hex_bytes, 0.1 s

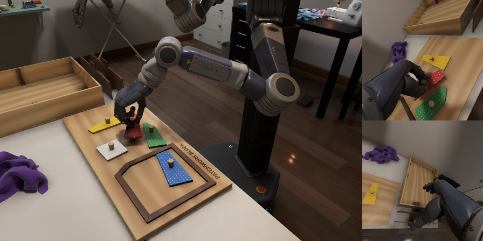R -264 217 889, 0 100 0, -96 0 -28, 96, tips 15 -12 123, 21 106 124, 4 106 125, -13 107 122, -28 104 102. L -147 442 666, 0 100 0, 99 0 11, 10, tips 15 -34 124, 24 -59 126, 7 -59 125, -10 -40 65, -22 -39 59. Camera 506, -1 56 83, 100 1 0

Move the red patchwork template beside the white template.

8008008008008008000008008008008008008008008008008008008008008008007FE801809800800800ECD800800800800800800800800800800800800800800800
